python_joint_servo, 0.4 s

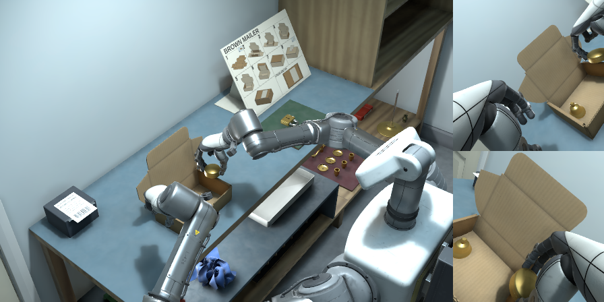R joints 63 42 -51 111 45 -87 59, 690 -91 116, 2 0 -100, 98 22 2, 44, tips 13 19 134, 26 78 135, 6 80 135, -11 47 60. L joints 51 56 -35 130 48 -84 52, 629 185 172, 16 -5 -99, -94 30 -17, 40, tips 14 -22 134, 26 -79 135, 7 -79 135, -11 -43 71. Torso joints 620. Base. Camera -194 887 1289, 49 -59 -64, -78 -63 -2
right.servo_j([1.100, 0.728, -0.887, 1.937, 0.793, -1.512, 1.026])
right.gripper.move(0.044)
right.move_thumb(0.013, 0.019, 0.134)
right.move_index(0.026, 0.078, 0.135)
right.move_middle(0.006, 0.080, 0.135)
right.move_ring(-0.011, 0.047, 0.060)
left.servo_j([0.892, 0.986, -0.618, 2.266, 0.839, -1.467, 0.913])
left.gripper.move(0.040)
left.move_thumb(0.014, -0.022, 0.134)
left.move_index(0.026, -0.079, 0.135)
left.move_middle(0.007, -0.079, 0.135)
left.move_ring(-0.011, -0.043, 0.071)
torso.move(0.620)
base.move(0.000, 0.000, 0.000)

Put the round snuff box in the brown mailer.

right.servo_j([1.019, 0.637, -0.974, 1.860, 0.649, -1.415, 1.038])
right.gripper.move(0.029)
right.move_thumb(0.011, 0.046, 0.128)
right.move_index(0.024, 0.065, 0.132)
right.move_middle(0.006, 0.066, 0.131)
left.servo_j([0.891, 0.986, -0.617, 2.267, 0.840, -1.466, 0.913])
left.move_thumb(0.014, -0.023, 0.134)
left.move_ring(-0.011, -0.044, 0.070)
